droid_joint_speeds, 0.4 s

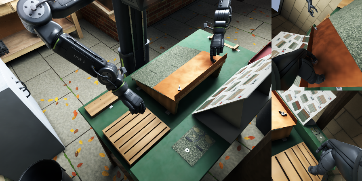R joints 86 93 -129 117 39 -19 40, 370 -384 1001, -1 1 -100, 96 29 0, 29, tips 12 10 104, 13 68 105, 5 36 62, -8 34 56, -18 33 50. L joints 41 66 -88 118 37 -22 3, 374 170 960, 19 0 -98, -41 91 -8, 29, tips 13 -13 104, 15 -73 106, 5 -36 62, -8 -34 55, -18 -32 50. Torso joints 925. Base. Camera 724 -627 1625, -53 38 -76, 65 76 -8

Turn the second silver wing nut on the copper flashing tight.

[0.00, 0.00, 0.00, 0.00, 0.00, 0.00, 0.00, 0.64, 0.000, 0.000, 0.000, 0.000, 0.000, 0.000, 0.000, 0.000, 0.000, 0.000, 0.000, 0.000, 0.000, 0.000, 0.000, -0.02, -0.02, 0.01, 0.02, -0.03, -0.02, 0.02, 0.84, 0.000, 0.000, 0.000, 0.000, 0.013, -0.005, 0.000, 0.000, 0.000, 0.000, 0.000, 0.000, 0.000, 0.000, 0.000, 0.000, 0.000, 0.000, 0.000]
